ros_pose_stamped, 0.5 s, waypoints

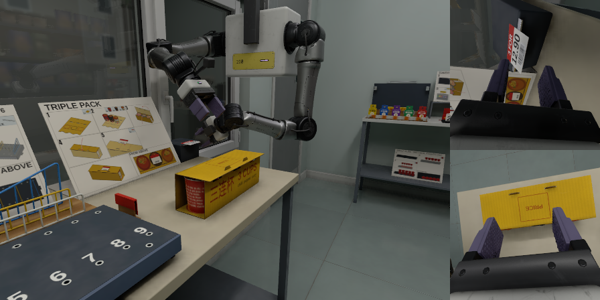R 590 133 238, -1 68 -73, 100 2 0, 72. L 366 -73 101, 0 -82 -57, 0 57 -82, 44. Base. Camera 1228 600 321, -81 -53 -24, -55 84 0
right_pose: {position: {x: 0.5905, y: 0.1335, z: 0.2379}, orientation: {x: -0.650, y: -0.667, z: -0.257, w: 0.260}}
right_gripper: {position: 0.0724}
left_pose: {position: {x: 0.3662, y: -0.0725, z: 0.1009}, orientation: {x: 0.000, y: -0.886, z: 0.463, w: 0.002}}
left_gripper: {position: 0.0441}
base: {forward: 0.0000, left: 0.0000, turn_left: 0.000}

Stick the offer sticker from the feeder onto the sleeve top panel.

left_pose: {position: {x: 0.3657, y: -0.1168, z: 0.0842}, orientation: {x: 0.002, y: -0.887, z: 0.462, w: 0.000}}
base: {forward: -0.0001, left: 0.0000, turn_left: 0.000}
